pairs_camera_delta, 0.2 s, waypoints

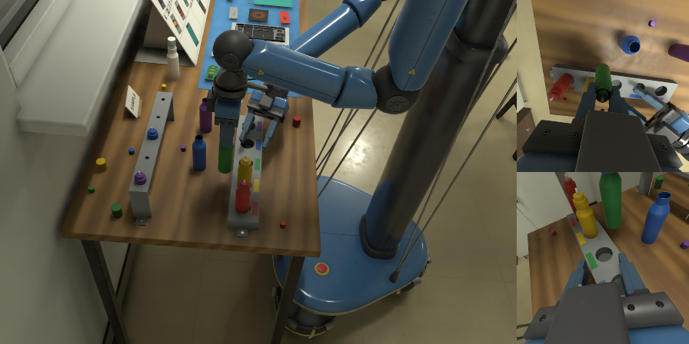R -10 -78 1183, -36 91 -19, -92 -33 20, 50. L -69 -79 1052, -10 67 74, 8 -74 67, 24. Base. Camera 891, 8 -67 -74

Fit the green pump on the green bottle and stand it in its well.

R: position x=+0 y=+0 z=+0 | L: position x=+13 y=-10 z=+8 rotation rx=+2.3 ry=-14.5 rz=-16.3 grip=-24 | base forward=+0 left=+0 turn_left=+0.0
